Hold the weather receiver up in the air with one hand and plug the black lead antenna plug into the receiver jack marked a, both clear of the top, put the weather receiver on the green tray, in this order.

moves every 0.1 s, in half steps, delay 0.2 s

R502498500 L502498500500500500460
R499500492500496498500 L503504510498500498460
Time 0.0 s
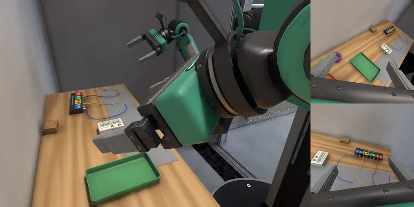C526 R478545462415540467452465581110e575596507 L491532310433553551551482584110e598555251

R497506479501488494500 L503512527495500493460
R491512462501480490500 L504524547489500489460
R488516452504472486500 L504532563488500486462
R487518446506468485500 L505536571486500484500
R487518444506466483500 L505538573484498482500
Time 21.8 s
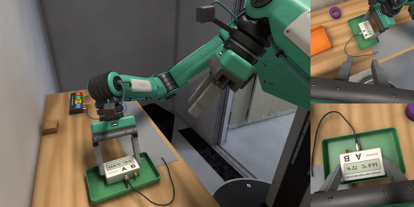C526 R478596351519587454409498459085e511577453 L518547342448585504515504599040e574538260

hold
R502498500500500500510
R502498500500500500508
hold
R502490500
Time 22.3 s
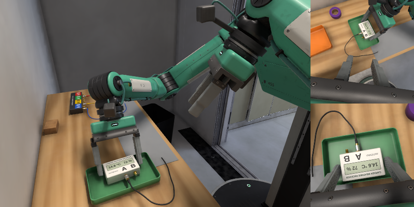C526 R478596351519587454409498460093e511577453 L518547342448585504515504599040e574538260

R502478500
R502460502
R503444504
R515432512
R529428522500500500513
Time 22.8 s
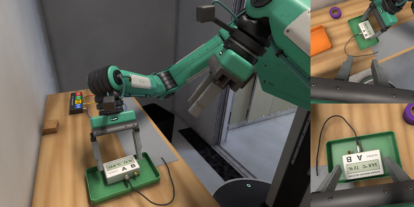C526 R478589351519587454409498460093e509574453 L518547342448585504515504599040e574538260

R542428534e495492520
R549432541
R553438543e496488534
R555438544500500500500e486468547
R551444541e486468543
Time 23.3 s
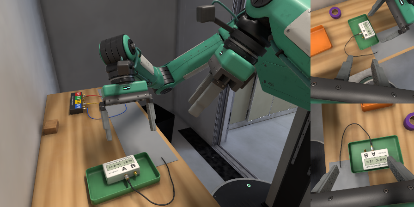C526 R488571360518587454408498460106e508571459 L518547342448585504515504599040e574538260

R544452536e489470535
R533462526e488466533
R526472520e488470527
R517482512e494484513
hold
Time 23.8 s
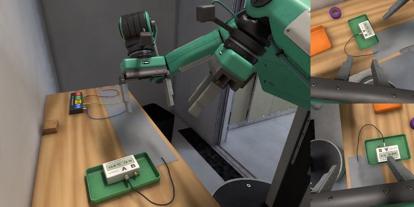C526 R498559368518587454408497460106e504562469 L518547342448585504515504599040e574538260

hold
hold
hold
hold
hold
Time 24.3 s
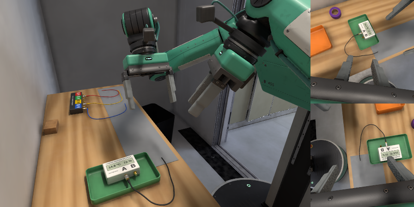C526 R499559369518587454408498460106e504562470 L518547342448585504515504599040e574538260

hold
hold
hold
hold
hold
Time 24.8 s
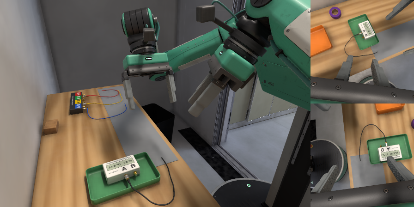C526 R499559369518587454408498460106e504562470 L518547342448585504515504599040e574538260

done
